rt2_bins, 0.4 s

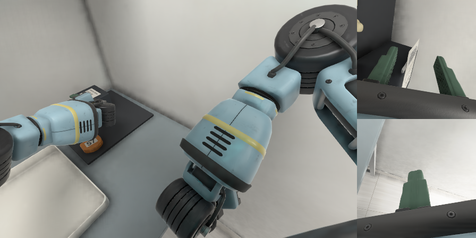R 333 -169 940, 37 -61 -70, -33 -79 51, 0. L 769 284 951, 72 65 -23, 18 15 97, 57. Base. Head -11 44. Camera 171 -16 1366, 71 -14 -69, -20 -98 0

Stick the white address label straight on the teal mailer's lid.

0 128 128 128 128 128 128 255 135 134 126 128 128 127 124 128 128 128 128 128
